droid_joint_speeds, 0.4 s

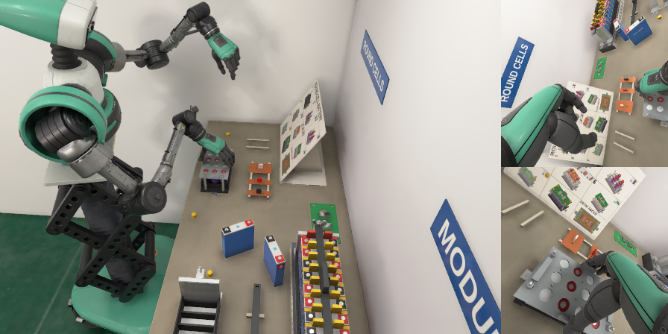R joints 32 9 -62 103 -5 -98 75, 419 45 890, 0 4 -100, 97 -26 -1, 96, tips 15 -17 121, 21 108 123, 4 106 126, -13 101 121, -28 100 105. L joints 63 43 -31 111 72 -93 -16, 488 154 1189, 22 13 -97, -49 87 0, 24, tips 15 -20 125, 15 -74 126, 7 -44 74, -10 -40 66, -21 -39 59. Torso joints 337. Base. Camera 322 -1040 1785, 16 74 -65, 98 -20 1

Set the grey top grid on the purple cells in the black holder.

[0.00, 0.00, 0.01, 0.02, 0.00, -0.02, -0.01, 0.00, 0.000, -0.015, -0.010, 0.000, 0.016, -0.010, 0.000, 0.015, -0.009, -0.001, 0.021, -0.002, -0.003, 0.022, -0.015, 0.00, 0.00, 0.00, 0.00, 0.00, 0.00, 0.00, 0.75, 0.000, 0.000, 0.000, 0.000, 0.000, 0.000, 0.000, 0.000, 0.000, 0.000, 0.000, 0.000, 0.000, 0.000, 0.000, 0.000, 0.000, 0.000, 0.000]
